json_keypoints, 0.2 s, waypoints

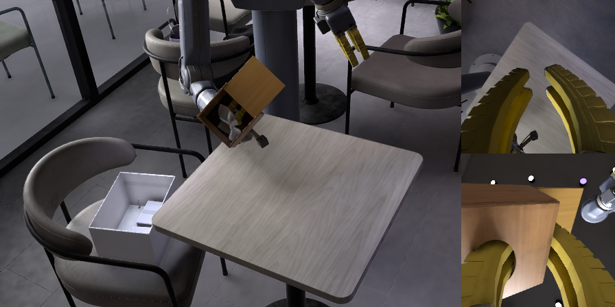R 596 52 311, 51 32 80, -79 54 29, 2. L 511 313 395, -17 38 -91, 91 42 0, 19. Camera 1761 401 1096, -74 -26 -62, -25 96 -10
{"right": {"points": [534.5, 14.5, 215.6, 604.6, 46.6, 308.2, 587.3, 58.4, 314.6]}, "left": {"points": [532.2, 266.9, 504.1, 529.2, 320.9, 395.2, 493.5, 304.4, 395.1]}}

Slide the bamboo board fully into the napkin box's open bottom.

{"right": {"points": [530.0, 13.7, 219.5, 604.3, 49.6, 307.2, 588.3, 58.9, 314.7]}, "left": {"points": [532.4, 266.4, 504.0, 528.6, 320.3, 395.2, 494.1, 304.4, 395.1]}}
